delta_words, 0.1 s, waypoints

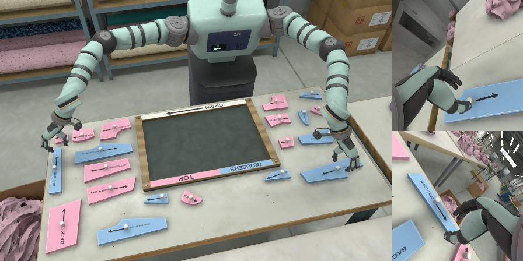R -525 940 728, 1 100 0, -89 0 -46, 38, tips 13 14 104, 20 64 105, 5 65 105. L 496 936 638, 1 100 0, -66 0 75, 38, tips 13 -14 104, 20 -64 105, 5 -65 105. Base. Camera 990, -1 76 65, 100 1 0

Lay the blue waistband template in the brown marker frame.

R right 1 up 1 ccw 1 close 1t500500500i500501500m500499500 L right 1 down 1 tipleft 1 close 1t500500500i500500500m500500500 B517438543
